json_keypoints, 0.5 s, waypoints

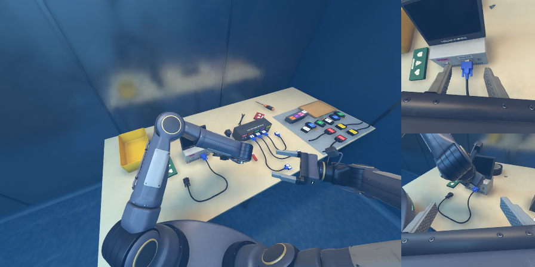R 390 -240 1144, 31 89 -34, 94 -34 -3, 110. L 515 19 1010, 48 56 -68, 49 -81 -32, 55. Base. Camera 53 11 1605, 69 12 -71, 17 -99 0
{"right": {"points": [352.9, -346.8, 1184.5, 328.7, -218.3, 1145.4, 451.1, -262.1, 1141.9]}, "left": {"points": [457.5, -47.6, 1091.7, 533.0, -11.1, 997.9, 496.3, 49.9, 1022.3]}, "base": [0.0, 0.0, 0.000]}

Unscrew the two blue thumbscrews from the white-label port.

{"right": {"points": [352.9, -346.7, 1184.6, 328.6, -218.2, 1145.3, 451.0, -261.9, 1142.0]}, "left": {"points": [462.5, -65.5, 1069.4, 533.7, -18.8, 976.9, 493.3, 38.1, 1005.1]}}
